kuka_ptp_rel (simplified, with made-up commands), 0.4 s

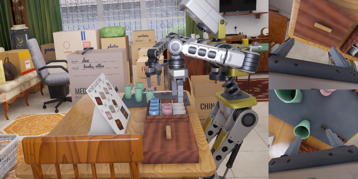R joints 112 64 -119 122 -86 77 -70, 366 -262 892, 0 1 -100, -82 -58 0, 76. L joints 123 82 -107 97 -84 105 -166, 377 460 1012, 0 0 -100, -3 -100 0, 110. Torso joints 362. Base. Camera 642 1634 1354, -7 -97 -25, -99 9 -6

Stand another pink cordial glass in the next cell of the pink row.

R: PTP_REL {A1 0.20, A2 13.33, A3 0.48, A4 -7.29, A5 -2.02, A6 4.42, A7 -19.11}
